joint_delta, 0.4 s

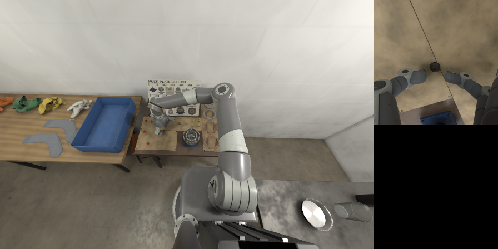R joints 6 80 68 95 -105 80 88, 511 356 30, 0 0 -100, 90 -43 0, 31, tips 0 -28 158, 30 123 159, 0 26 160, -30 122 159. Torso joints 845. Camera 10 159 875, 55 1 -84, 3 -100 0

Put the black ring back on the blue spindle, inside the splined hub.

R493518483489492481507499t500500500i500503498m500500500r500503497
